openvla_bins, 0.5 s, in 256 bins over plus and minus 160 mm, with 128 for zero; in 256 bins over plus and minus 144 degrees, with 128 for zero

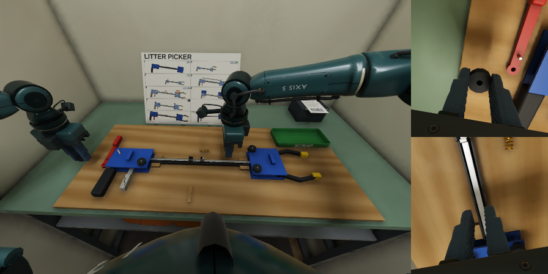R 73 44 482, 1 73 68, 4 -68 73, 14. L -395 62 483, 1 73 68, 100 3 -5, 24. Base. Head 2 43. Camera 442, 0 -73 -68

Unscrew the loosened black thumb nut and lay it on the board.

128 128 128 128 128 128 33 128 149 147 128 156 154 82 128 128 128 128 128
